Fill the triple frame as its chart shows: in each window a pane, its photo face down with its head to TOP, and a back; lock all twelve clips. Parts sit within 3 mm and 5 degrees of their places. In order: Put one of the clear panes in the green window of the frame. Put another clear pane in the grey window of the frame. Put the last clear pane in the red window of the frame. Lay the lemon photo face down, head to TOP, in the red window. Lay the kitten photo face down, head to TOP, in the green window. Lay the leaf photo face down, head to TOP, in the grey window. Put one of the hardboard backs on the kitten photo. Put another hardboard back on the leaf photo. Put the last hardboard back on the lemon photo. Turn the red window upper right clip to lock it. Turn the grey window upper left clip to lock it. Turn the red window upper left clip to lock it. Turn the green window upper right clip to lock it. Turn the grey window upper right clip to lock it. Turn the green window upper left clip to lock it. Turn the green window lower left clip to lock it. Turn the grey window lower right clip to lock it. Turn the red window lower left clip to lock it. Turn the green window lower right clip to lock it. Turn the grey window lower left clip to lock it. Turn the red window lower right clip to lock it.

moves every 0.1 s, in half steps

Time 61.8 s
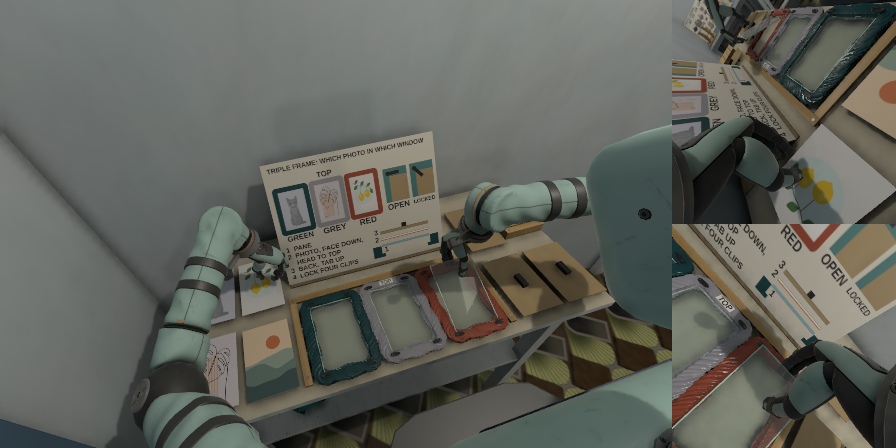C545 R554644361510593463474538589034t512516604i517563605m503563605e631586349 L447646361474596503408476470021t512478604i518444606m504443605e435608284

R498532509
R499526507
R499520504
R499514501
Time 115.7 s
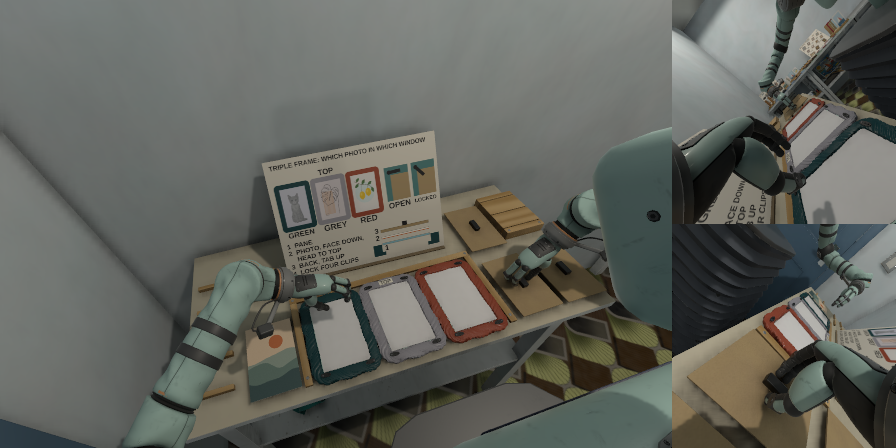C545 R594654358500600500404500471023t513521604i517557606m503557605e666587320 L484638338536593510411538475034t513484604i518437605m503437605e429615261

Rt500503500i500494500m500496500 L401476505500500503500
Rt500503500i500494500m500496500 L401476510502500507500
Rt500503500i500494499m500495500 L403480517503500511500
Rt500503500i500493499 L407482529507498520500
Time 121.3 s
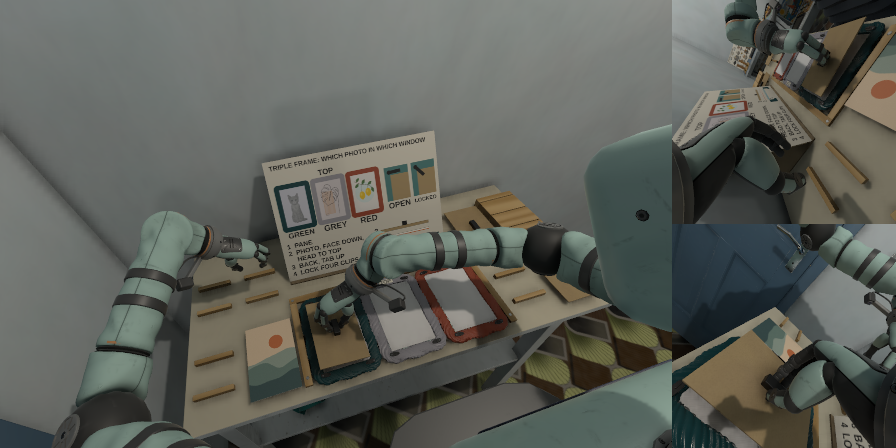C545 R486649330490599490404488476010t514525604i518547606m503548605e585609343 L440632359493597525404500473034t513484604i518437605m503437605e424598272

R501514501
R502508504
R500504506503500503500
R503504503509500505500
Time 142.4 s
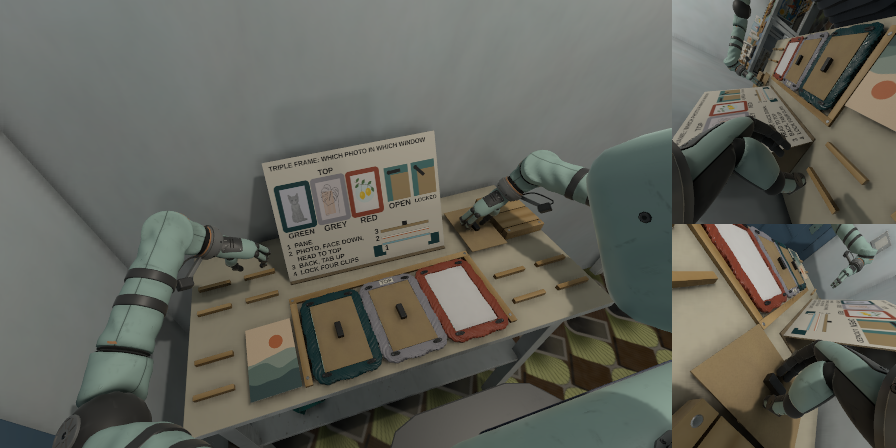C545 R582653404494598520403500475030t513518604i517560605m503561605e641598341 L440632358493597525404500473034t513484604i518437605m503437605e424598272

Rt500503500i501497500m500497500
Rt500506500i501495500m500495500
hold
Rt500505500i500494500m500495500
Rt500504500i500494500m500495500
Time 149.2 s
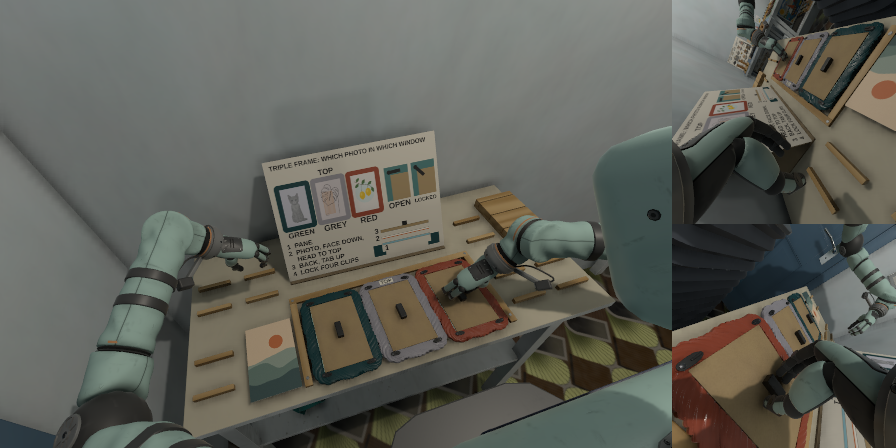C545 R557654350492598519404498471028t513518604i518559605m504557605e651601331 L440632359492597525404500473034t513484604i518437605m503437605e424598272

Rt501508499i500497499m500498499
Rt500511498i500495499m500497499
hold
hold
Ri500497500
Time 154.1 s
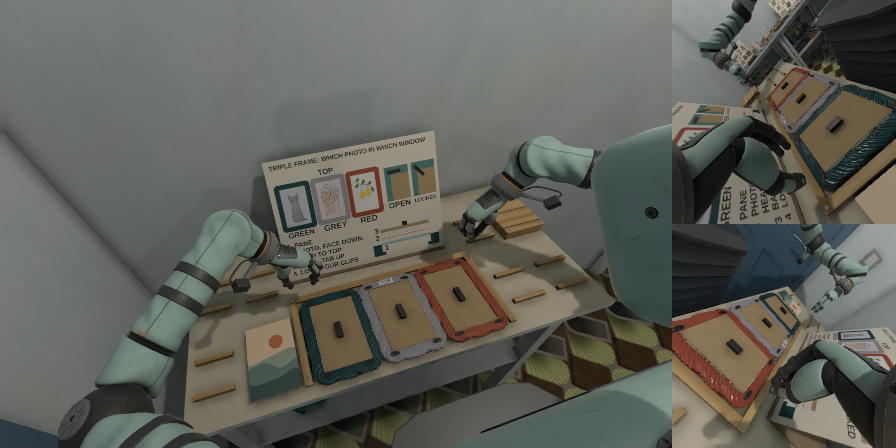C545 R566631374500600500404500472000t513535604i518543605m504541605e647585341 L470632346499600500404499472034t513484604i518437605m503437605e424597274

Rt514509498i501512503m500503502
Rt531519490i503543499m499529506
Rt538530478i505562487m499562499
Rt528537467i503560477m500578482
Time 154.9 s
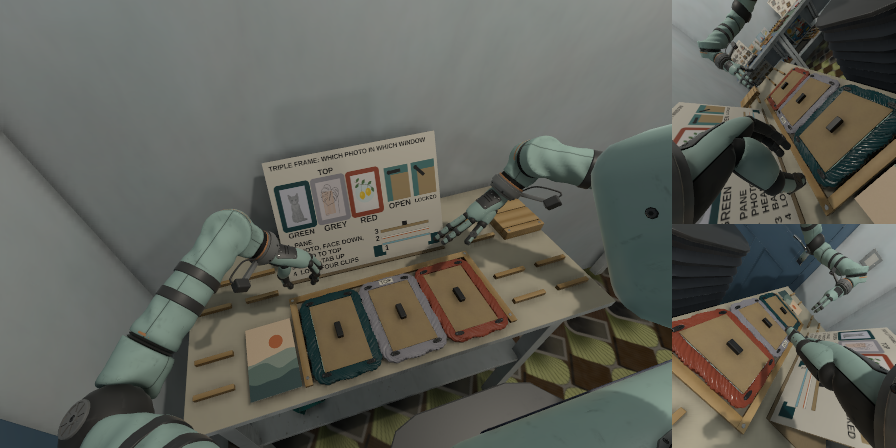C545 R566631374500600500404500472024t551585563i522619584m504626589e647585341 L470632346499600500404499472034t513484604i518437605m503437605e424597274

Rt496486509i492460524m499453518
Rt488474512i492436522m500421498
Rt477464506i496436511m501426470
Rt474465496i499458501m502453457
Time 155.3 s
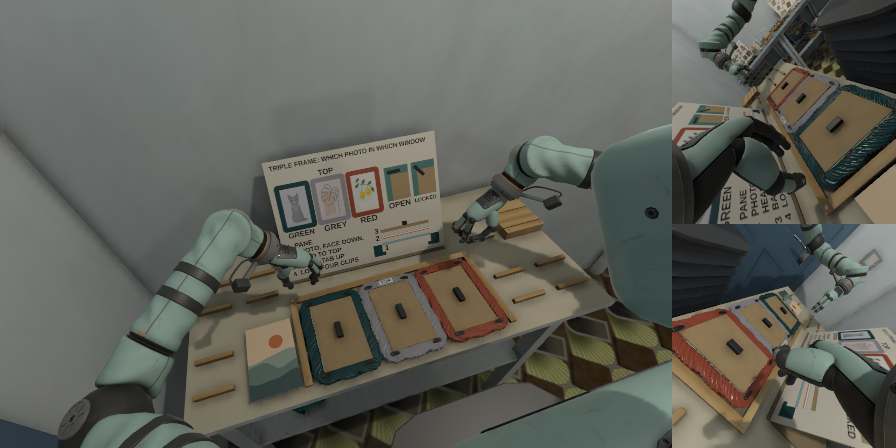C545 R566631374500600500404500472000t535559574i514554608m504544583e647585341 L470632346499600500404499472034t513484604i518437605m503437605e424597274

Rt481475494
Rt489485496
Rt495495498i500497499
Rt498498500 Lt501500500i500499500
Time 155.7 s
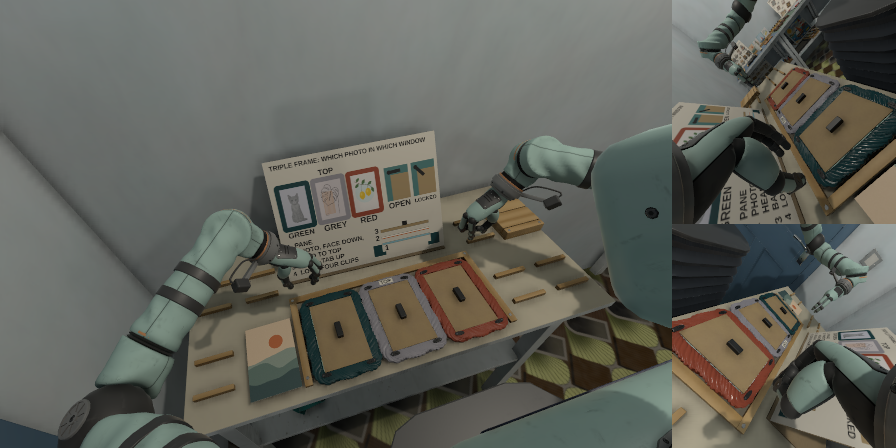C545 R566631374500600500404500472000t520539568i514542605m505536563e647585341 L470632346499600500404499472034t513484604i518437605m503437605e424597274

Rt499499499 Lt517491500i501487500m500493502
Rt499499499i500499500 Lt537474492i502468495m500477503
Rt499499499 Lt544456478i504454485m500450493
Rt499499500 Lt528445465i504458480m501448485
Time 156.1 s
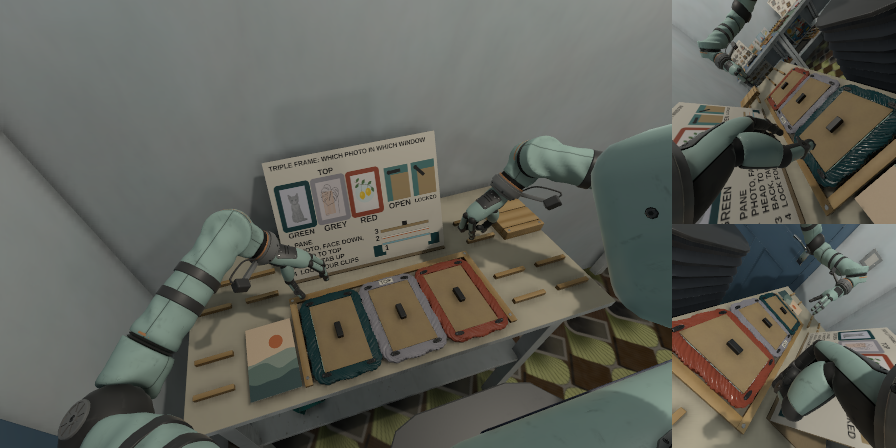C545 R566631374500600500404500472000t519537568i514540605m505536563e647585341 L470632346499600500404499472042t554457594i520401598m503404606e424597274

Rt498500500 Lt505449463i503471480m501458479
Lt489466474i501487489
Rt499500500 Lt491485488i500498498m500495496
Lt493499502i496511510m499511508
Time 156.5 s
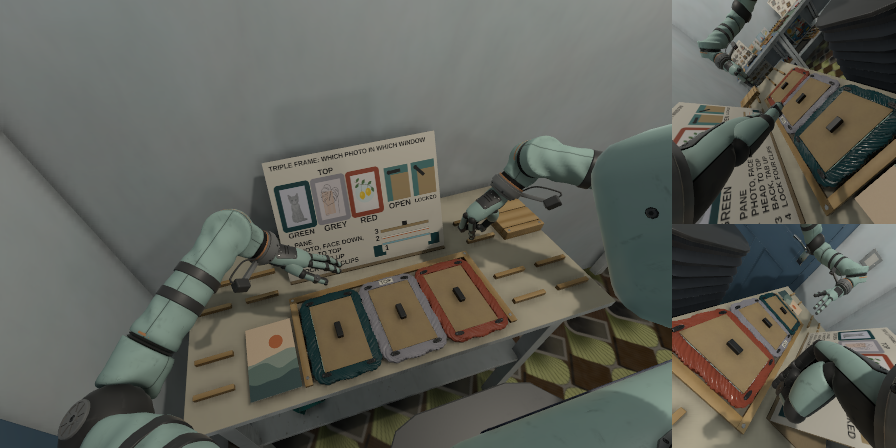C545 R566631374500600500404500472000t518537568i514541605m505536563e647585341 L470632346499600500404499472024t552415563i522382584m504375589e424597274

Lt494513509i492537523m499550517
Lt487525512i493563521m500580494
Lt478535506i496564512m502573469
Lt474536496i499547501m504544458
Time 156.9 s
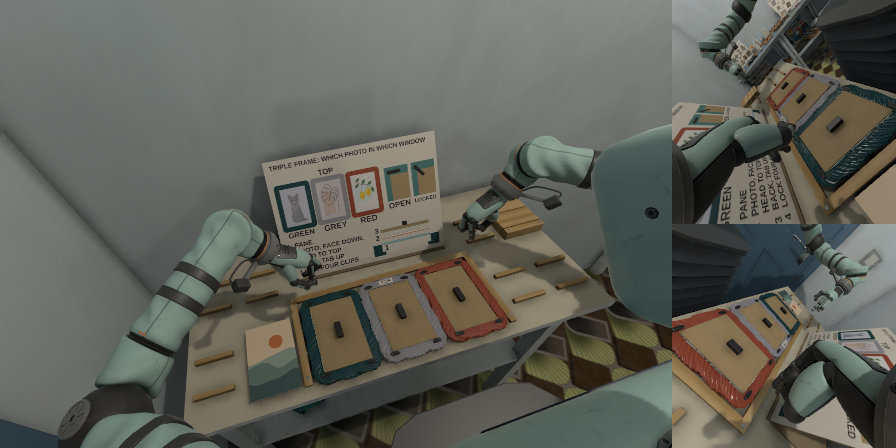C545 R566631374500600500404500472000t518537568i514541605m505536563e647585341 L470632346499600500404499472000t534441574i514446608m504457581e424597274

Lt481526494
Li500504499m500503489
Lt493507498i500503499
R500502497 L506498500t497502498
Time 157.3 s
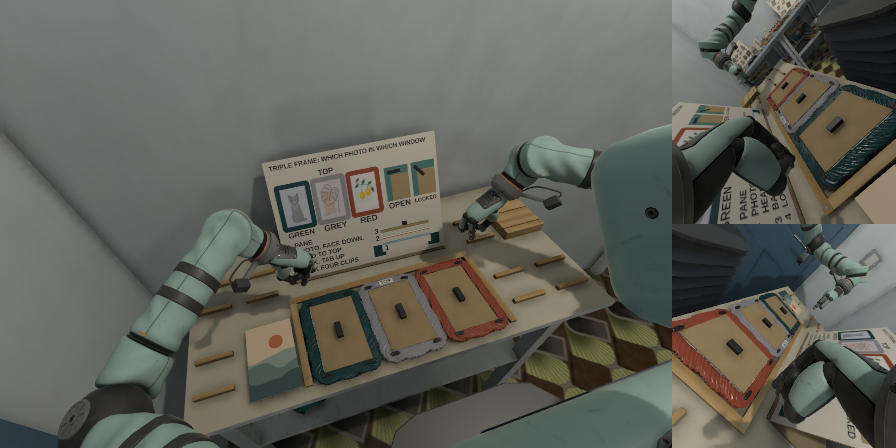C545 R566632374500600500404500472000t518537568i514541605m505536563e647585341 L470632346499600500404499472000t519462568i514458605m505463563e424597274

R496516499 L519506503t498501499i500503499
R492536500 L537516510
R487562499 L562528518
R484574499 L580536524
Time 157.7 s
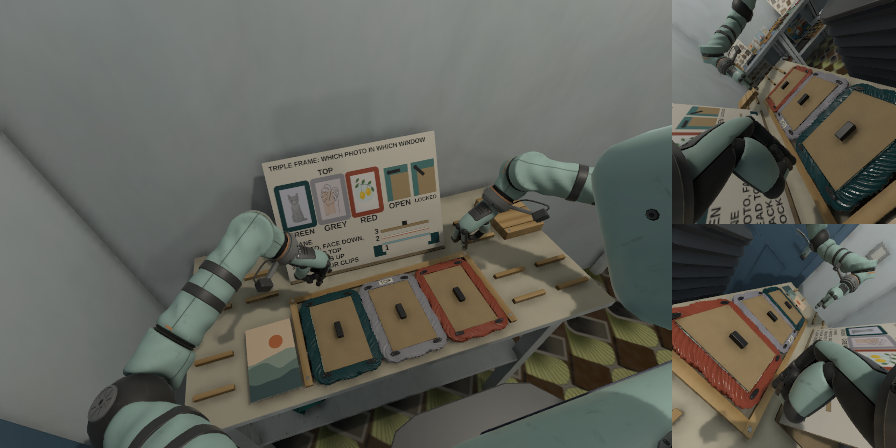C545 R563643374500600500404500472000t518537568i514541605m505536563e644590341 L480637350499600500404499472000t518463567i515461604m505463563e428601279

R489560498500500500500 L589538527
R494538497 L590540525501500499500
R497526497501500499500 L589538524
R498518496 L580534522
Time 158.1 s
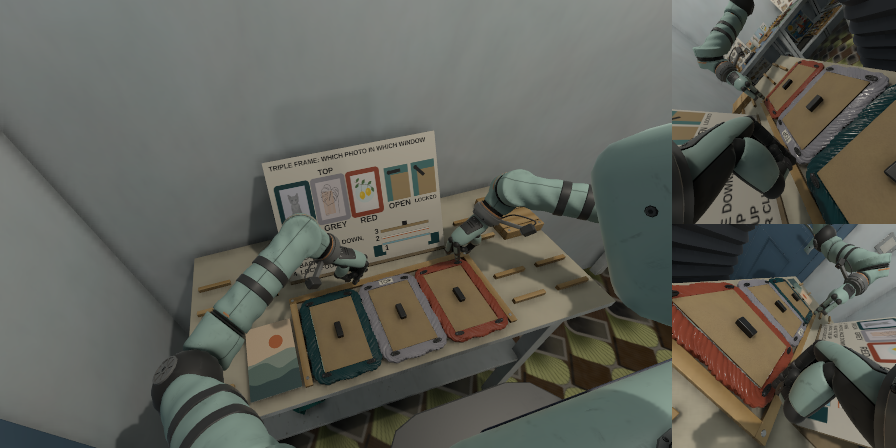C545 R562652374500600500404500472000t518537568i514541605m505536563e641597341 L500646356500600500404500472000t518463567i515461604m505463563e438608289

R500514497 L559526516
R501512499 L537520510
L517516505
L506516500
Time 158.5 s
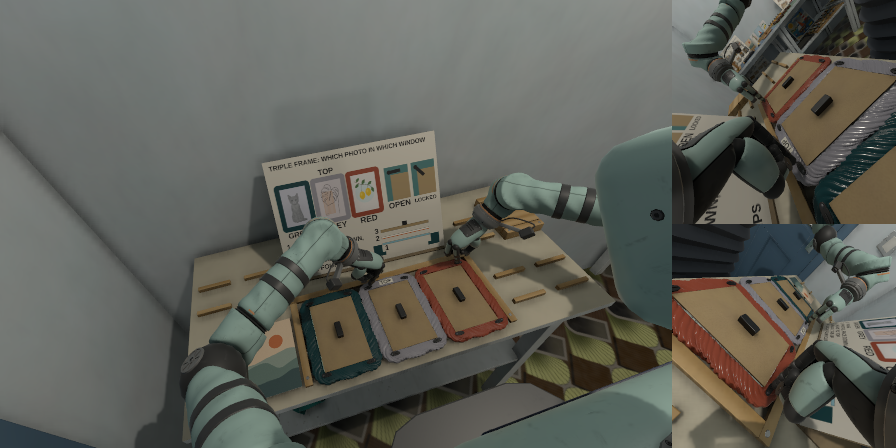C545 R562653374500600500404500472000t518537568i515540604m505536563e641598340 L507651358500600500404500472000t518463567i515461604m505463563e445612293

R503506494 L500516500
R505504491 L499514499
R509504490
R511504491
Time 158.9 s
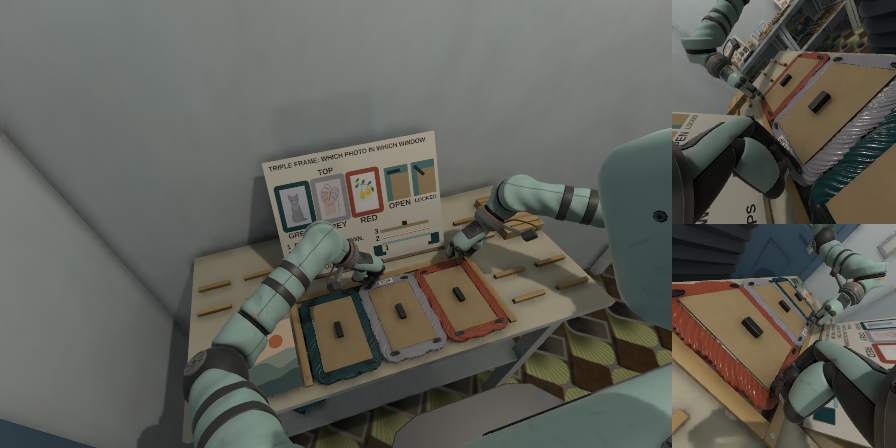C545 R563653372500600500404500472000t518537568i515539604m505536563e642598340 L507653358500600500404500472000t518463567i515461604m505463563e446613292

R511504494 L500504494
R510504495i500502501 L499504489
L496504486
R501500499 L495504487
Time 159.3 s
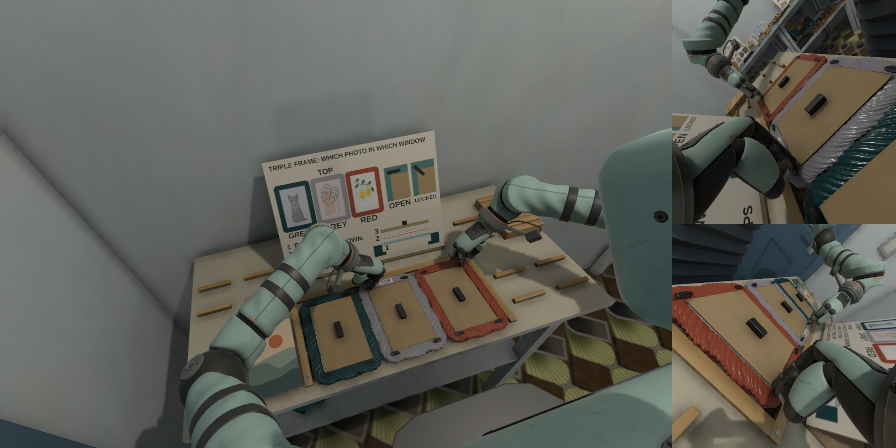C545 R564653372500600500404500472000t518537568i515539604m505536563e644597339 L507653356500600501404500472000t518463567i515462604m505463563e445613291

R501486499 L494504489i500497501
R494476497i499503501 L492504490
R476480494i500501500
R450490490 L494500495i499496501
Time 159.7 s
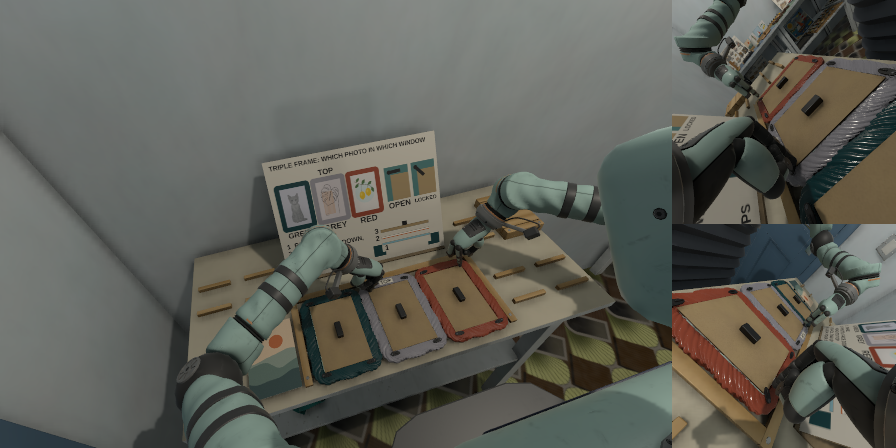C545 R561650371500600500404500472000t518537568i514541605m505536563e643596340 L506653355500600500404500472000t518463567i515461604m505463563e444613290

R420494487i500499500 L496486496
R407494483i500499500 L490476496i499496501e496494502
R421494485 L467480495i499498501
R451498488 L447490493i500498501
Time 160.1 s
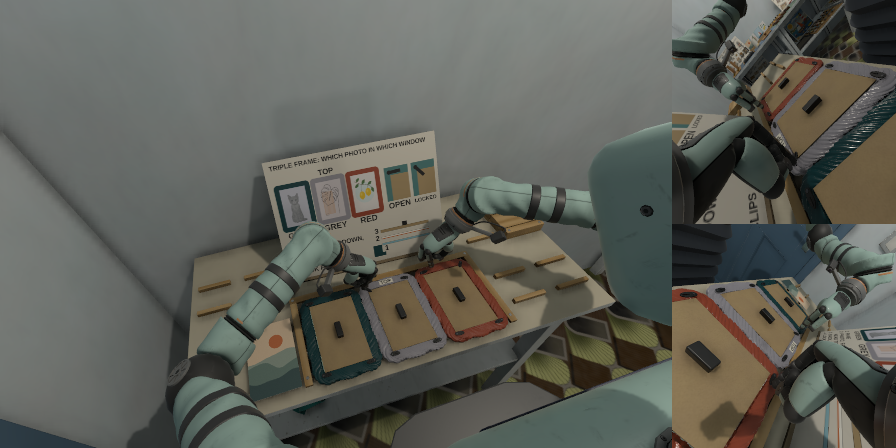C545 R543650369501600500404501472000t518537568i515540605m505536563e631599345 L501650355500600500404500472000t518463567i514459605m505463563e441612289

R478506494 L439494493i500499500
R496514496 L446498494i500501500
R500516497 L471508496
R501512499 L493514499i500499500
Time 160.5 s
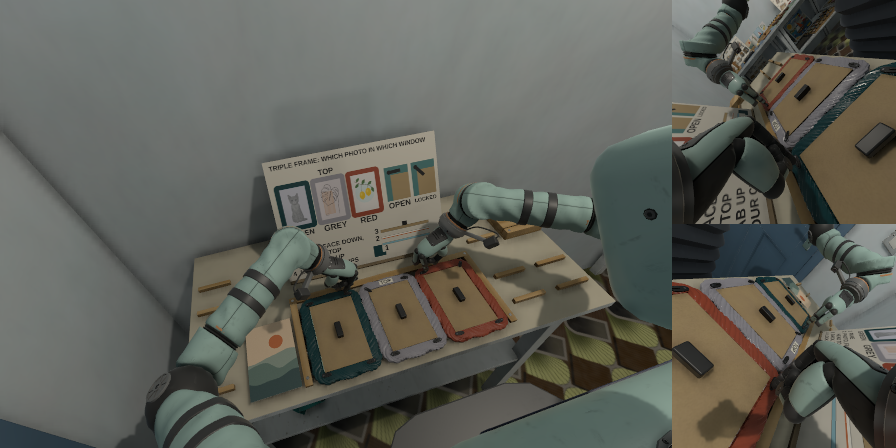C545 R541653368500600500404500472000t518537568i515539604m505536563e628601346 L492652354500600500404500472000t518462567i514460604m505463563e437611284

R503506500 L500516500
R504504498i500501500 L501512499
R505504494 L501506499i500501500
R504504490i500502501
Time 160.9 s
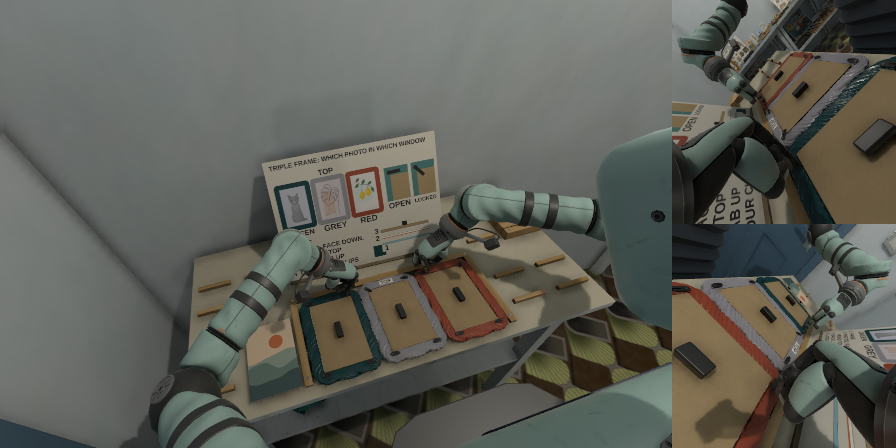C545 R542653367500600500404500472000t518537568i515538604m505536563e628601345 L492653354500600500404500472000t518462567i515462604m505463563e438612284

R501502490i500501500 L501504496
R499502489i499502501 L502504491i500498501
R497502489 L505504488i499496501
R497502492 L508504488
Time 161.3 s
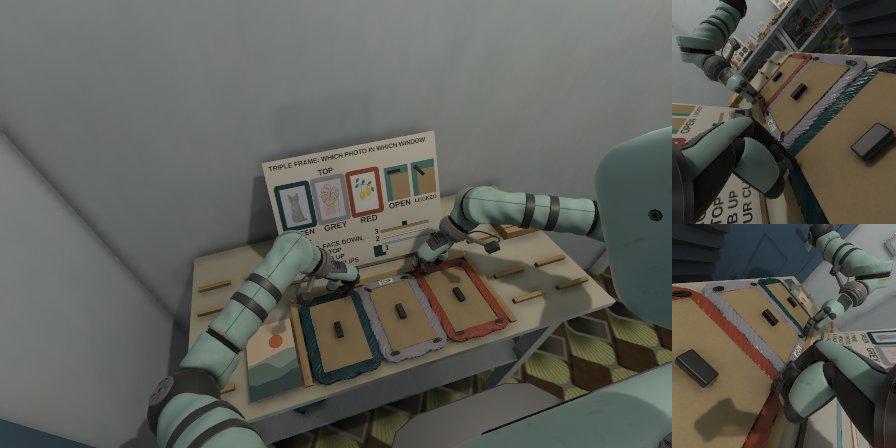C545 R541653366500600500404500472000t518537568i515537603m505536563e629601345 L493653352500600501404500472000t518463567i515462604m505463563e437612284

R498502493 L508504491
R500498497i499504501 L508502494
R501484499
R493474499i499504501 L503498497
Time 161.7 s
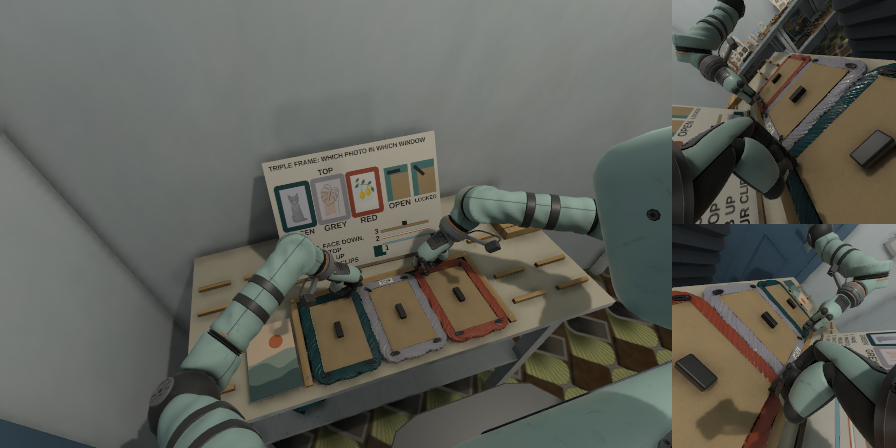C545 R541652365500600500404500472000t518537568i515538604m505536563e629601345 L494653352500600500404500472000t518463567i515462604m505463563e437613283

R469480496i500502501 L500486497i499493502
R446490494 L494476497i499495502
R437494492 L476480494i500497501
R446498491 L453490490i500499500
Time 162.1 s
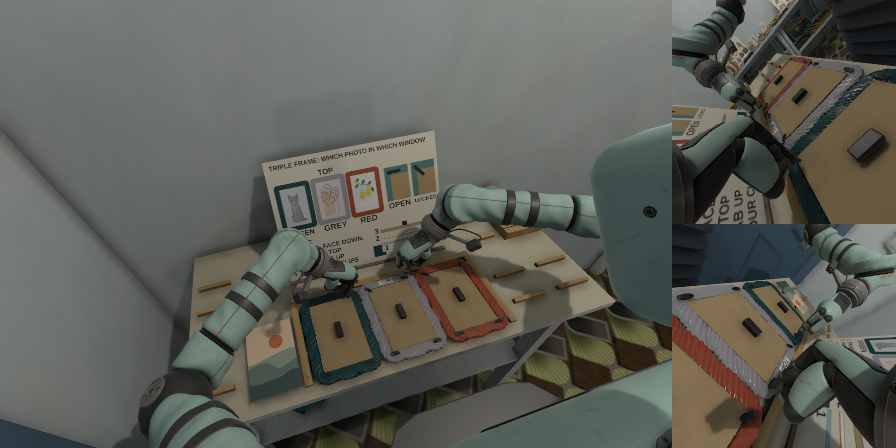C545 R529650364501600500404500472000t518537568i515540605m505536563e620600348 L490650351500600500404500472000t518463567i514458605m505463563e436611283

R470506494 L423494484i500502500
R491514498 L410496483
R501516499 L427496488
R503512497 L453498490
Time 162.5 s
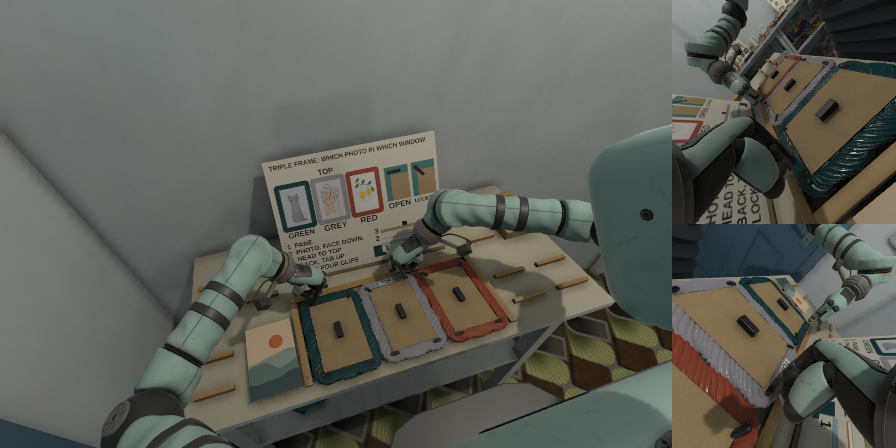C545 R527653364500600500404500472000t518537568i515540605m505536563e616602348 L473650348500600501404500472000t518463567i515461604m505463563e429607275

L478506494
L496516499
R505504494 L501518501
R508504491i499501500 L503512500
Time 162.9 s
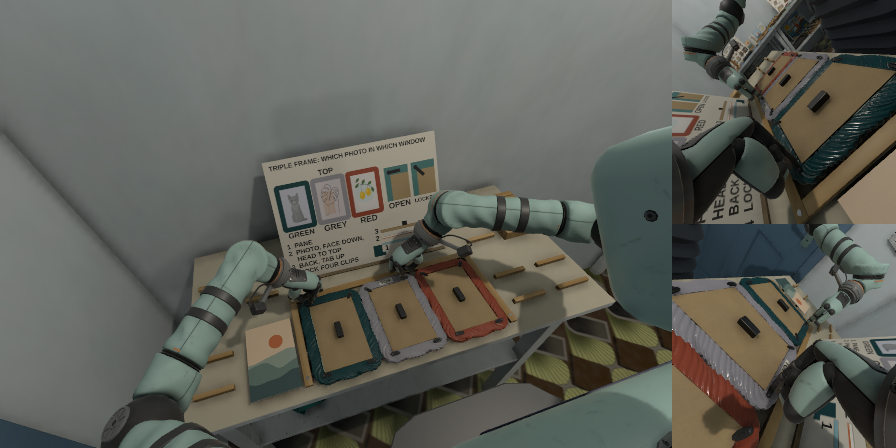C545 R527653363500600500404500472000t518537568i515539604m505536563e617603348 L471653348500600500404500472000t518463567i515462604m505463563e429608274

R509504490
R511504491 L503504497
R514504494i499502501 L501504493
R511502497i499501501 L501502490
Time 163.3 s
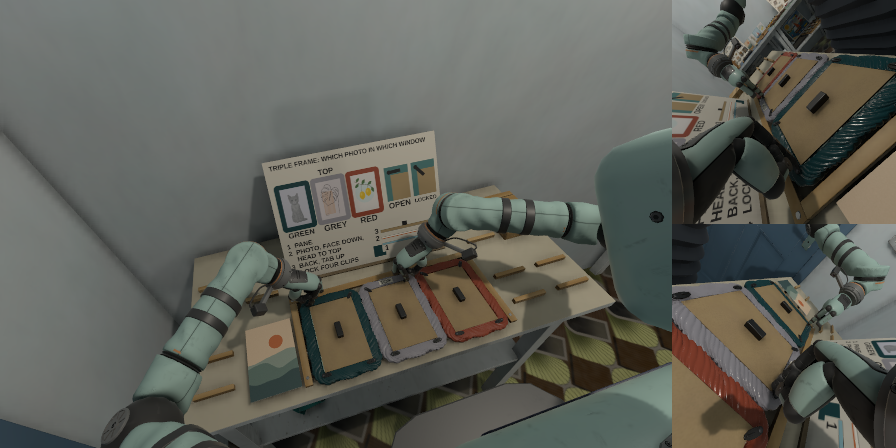C545 R529653362500600500404500472000t518537568i515539604m505536563e619603347 L472653347500600501404500472000t518463567i515462604m505463563e429609274

R507502498i499503501 L499502489
R504498498i499503501 L498502487
R503484500i499502501 L495502487i500497501
R501474499 L494502489
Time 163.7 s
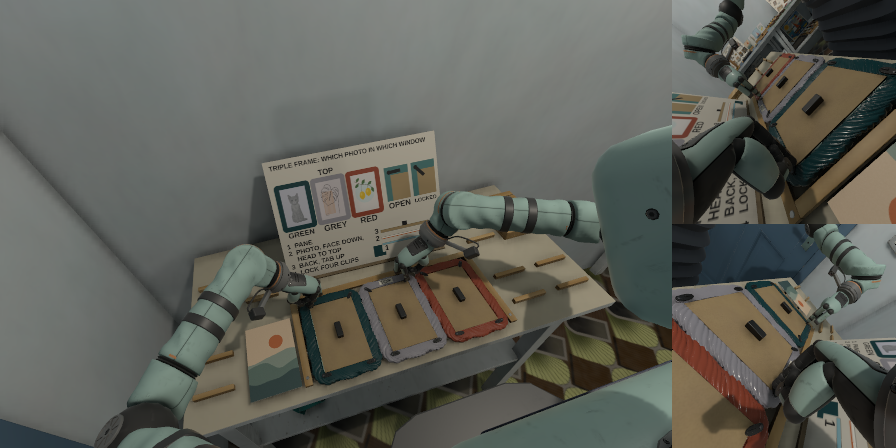C545 R530652362500600500404500472000t518537568i514541605m505536563e620602348 L471653345500600500404500472000t518463567i515462604m505463563e428608272

R500480497 L497502492i499497501
Ri500499500 L498498496i499496501
L501484499
L501474499i499496501
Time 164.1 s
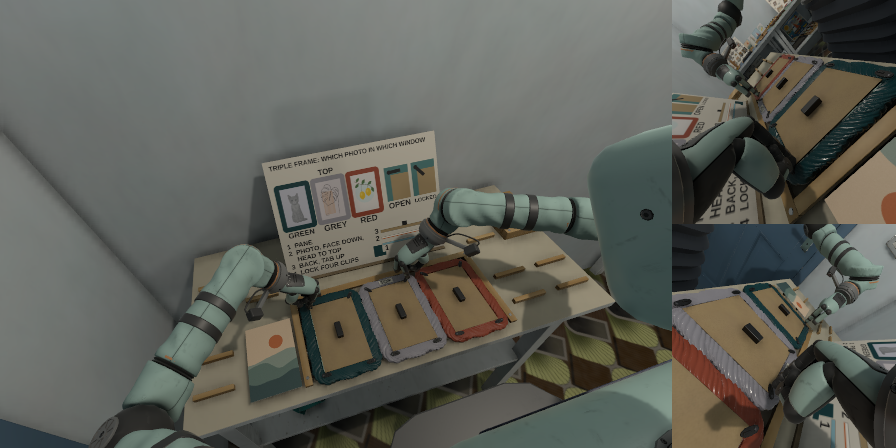C545 R529650362500600500404500472000t518537568i514540605m505536563e620601348 L470652345500600500404500472000t518463567i515460604m505463563e428608271

L501480499i500498501
Li500499500
hold
hold
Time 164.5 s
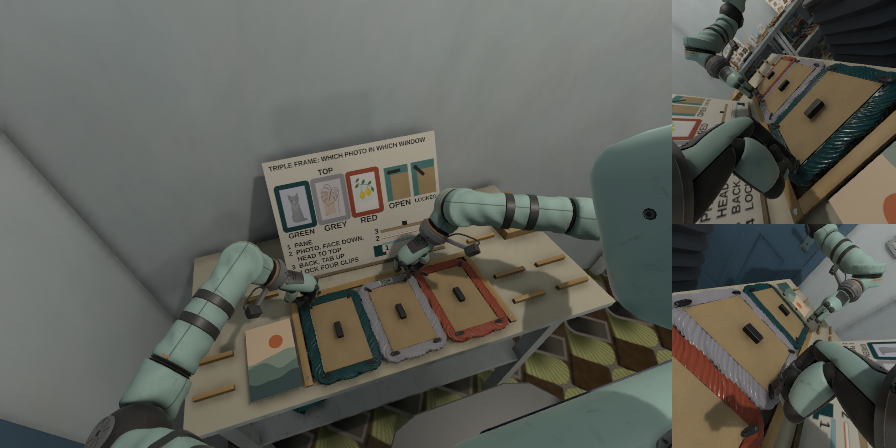C545 R529650362500600500404500472000t518537568i515539604m505536563e620601348 L470650345500600500404500472000t518462567i515460604m505463563e427606271

R505498486 L506496484i500501500
R510496466 L512496465i500502500
R515496438 L521496441e489506458
R522496420 L529496421i500499500
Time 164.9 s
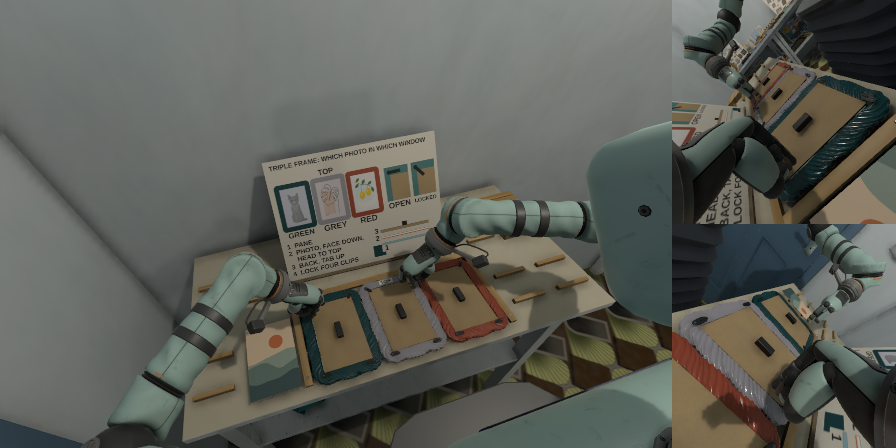C545 R532650352500600500404500472000t518537568i515539604m505536563e624601347 L474650335500600501404500472000t518462567i515461604m505463563e425607265

R524496408 L531496412i500499500
R522496407 L531498409
R523498410 L532498411
R521498414 L530496416
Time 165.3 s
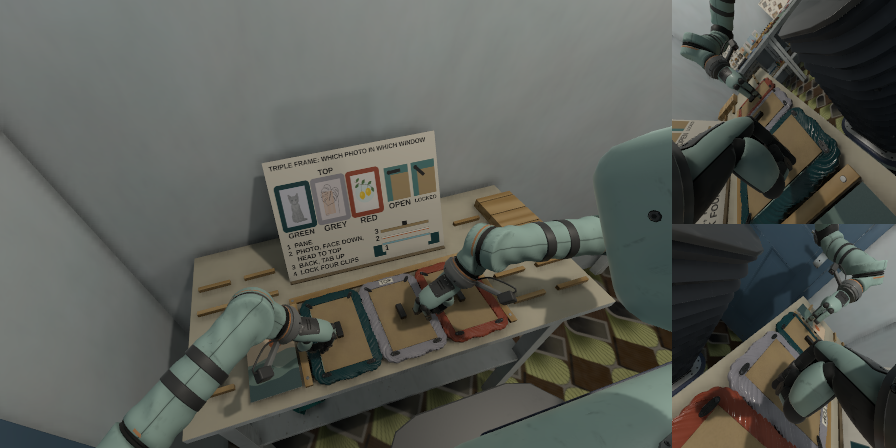C545 R536650332500600501404500473000t518537568i515539604m505536563e630603344 L480650316500600501404500472000t518462567i515460604m505463563e421605250

R517498434 L524496435
R511498458 L516500458
R508506480 L508508480e504510487
R504514493 L503514494e507516495
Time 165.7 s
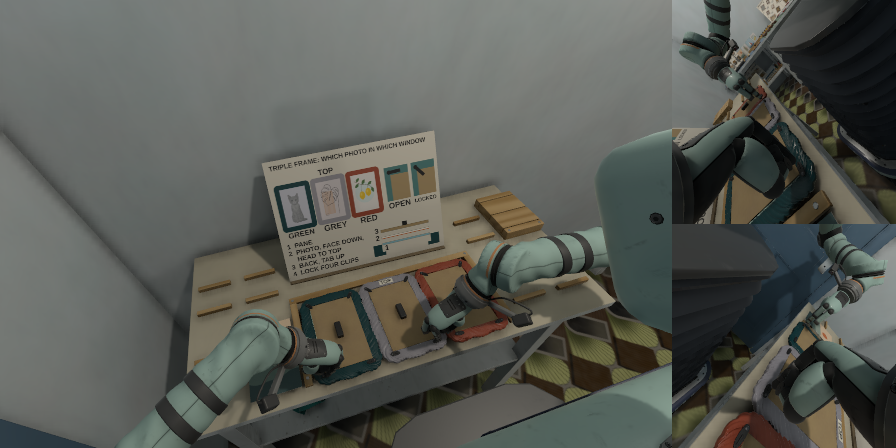C545 R539651324500600500404500472000t518537568i515539604m505536563e632605342 L483651308500600501404500472000t518462567i515460604m505463563e421604243

R501518499 L501516499e507514498
R501514499 L501514499
R501506499
L500504497i499497501
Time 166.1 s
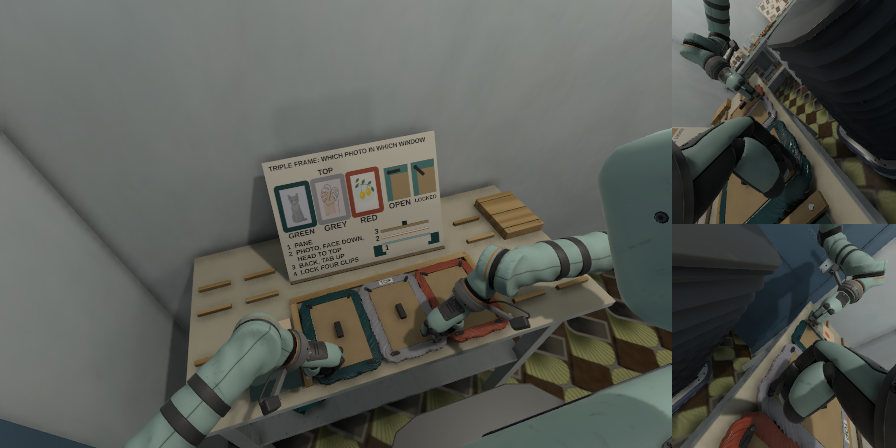C545 R538653324500600500404500472000t518537568i515539604m505536563e632606341 L483653308500600500404500472000t518462567i515461604m505463563e422606243

R500504503i500502501 L497504503
R500504508 L496504507
R501504511500500500500 L493504507i499496502
R502504513i499502501 L490504508
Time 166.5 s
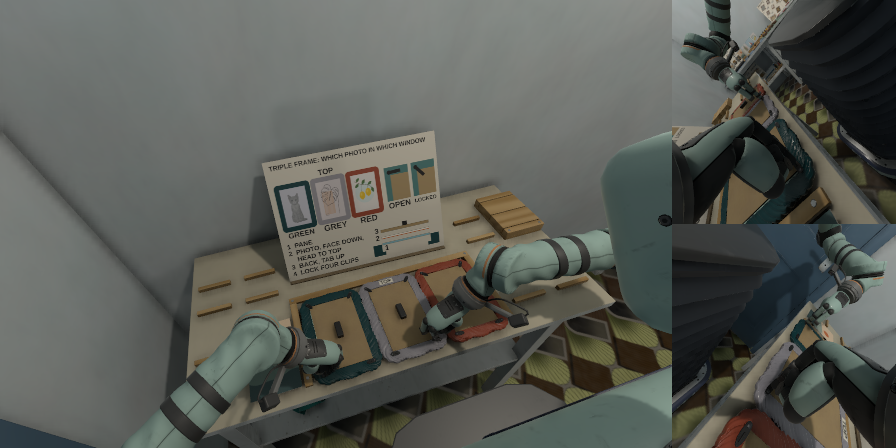C545 R538653326500600500404500472000t518537568i515539604m505536563e632606341 L483653309500600500404501472000t518462567i514460604m505463563e422606244

R506504511 L490504508
R506504508 L490504505i500499500
R503504506i499502501 Li500499500
R503502503i499503501 L499502499
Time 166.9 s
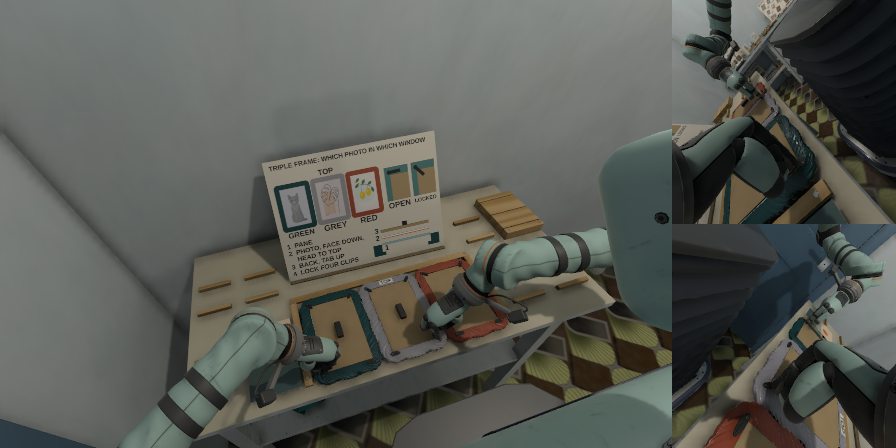C545 R539653327500600500404500472000t518537568i515539604m505536563e633605341 L481653311500600500404500472000t518462567i514459604m505463563e421606244

R503490500 L499490499i500497501
R506478500 L501478499i500501500
R528478501i500499500 L521480500i500501500
R554488503 L545490503
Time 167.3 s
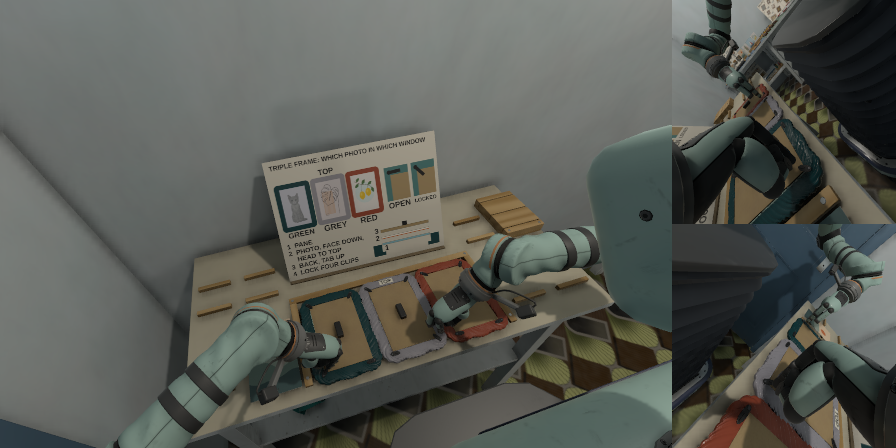C545 R543650328500600500404500472000t518537568i514542605m505536563e636602341 L484650311500600500404500472000t518462567i514459605m505463563e421605246

R565494502 L575492509
R564498504 L593494514
R538508502 L581494512e533542559
R511514499 L556498507e529532540
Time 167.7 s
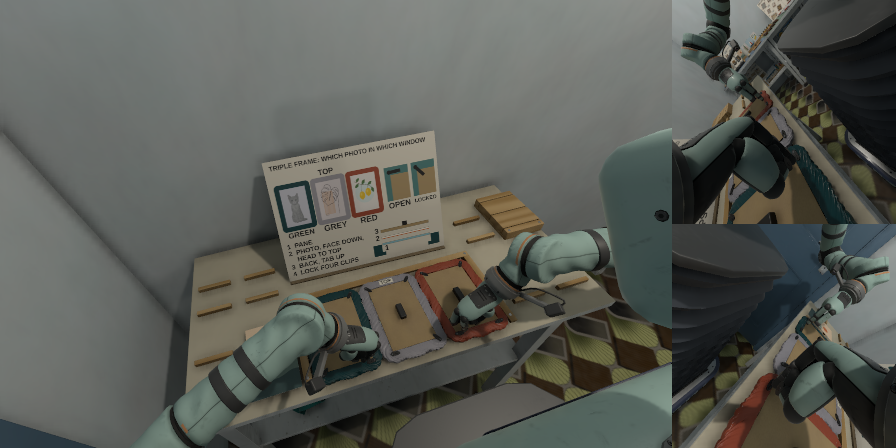C545 R554651329500600500404500472000t518537568i514541605m505536563e647598336 L501650314499600500404499472000t518462567i514460605m505463563e426612258

R500516500 L527506503e518522516
R499512499 L507514498
R500506497 L500516497
L499514499500500500500
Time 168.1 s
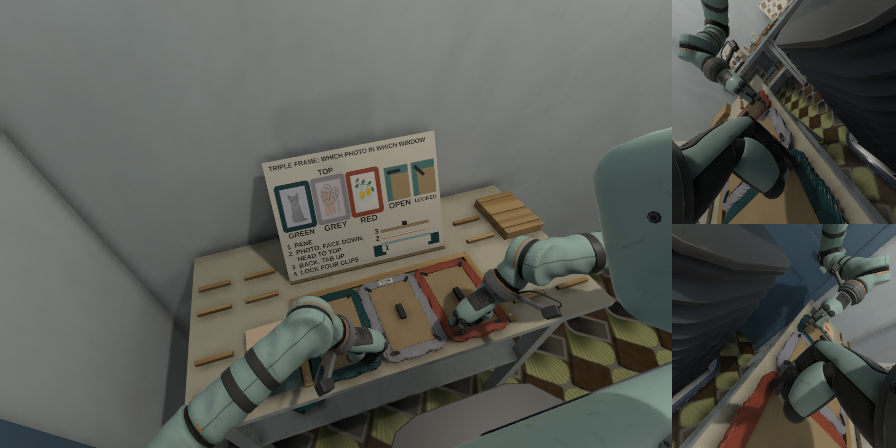C545 R553653329500600500404500472000t518537568i515540604m505536563e647599336 L503653314500600500404500472000t518462567i514460605m505463563e429616259

R500504503 L501508499
R499504504 Li500501500
R496504507 L499504501i500499500
R495504509 L496504504
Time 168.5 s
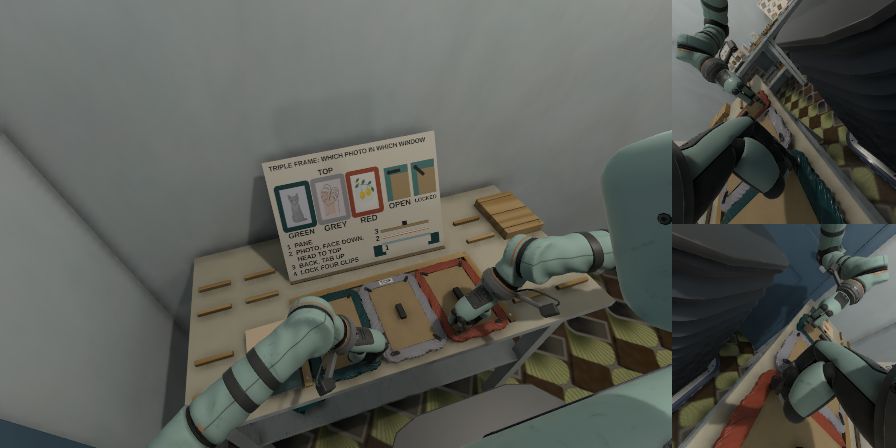C545 R553653330500600500404500472000t518537568i515538604m505536563e646599336 L504653314500600500404500472000t518463567i515462604m505463563e429616259

R493504507 L497502506
R493504505 L499502507
L500502508i499495502
R500500500i499504502 L502502507
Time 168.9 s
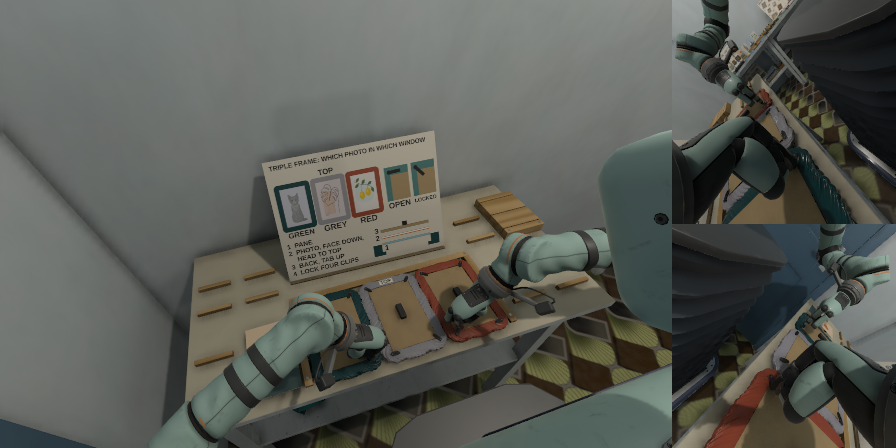C545 R551653331500600500404500472000t518537568i515537603m505536563e645600337 L504653316500600500404500472000t518463567i515463604m505463563e430616260

R501488499i499505502 L500502503
R503478500i499506502 L500500500i499496501
R519480503i500502501 L499488499i499496501
R541490505i500499500 L504476498i499496501
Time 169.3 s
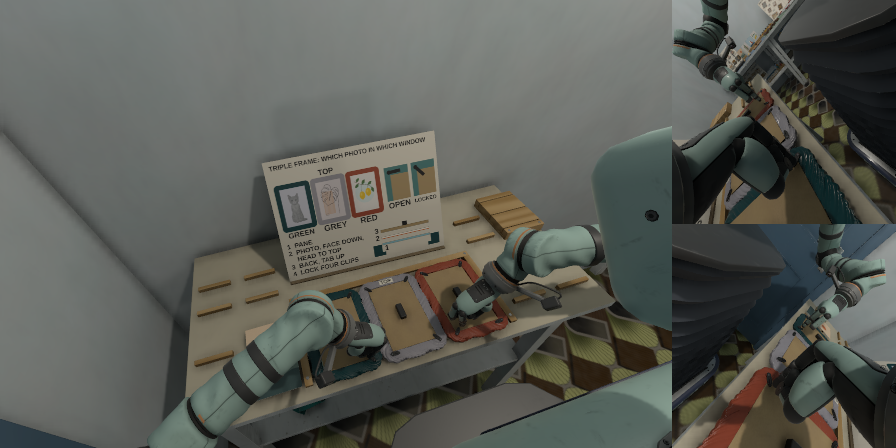C545 R554650332500600500404500472000t518537568i514542605m505536563e647597337 L503652316500600500404500472000t518463567i515461604m505463563e429616261

R571494508 L530480500i500498501
R591496513 L555490504
R581496512 L567494507
R556500507 L561496507i499500500e540526542
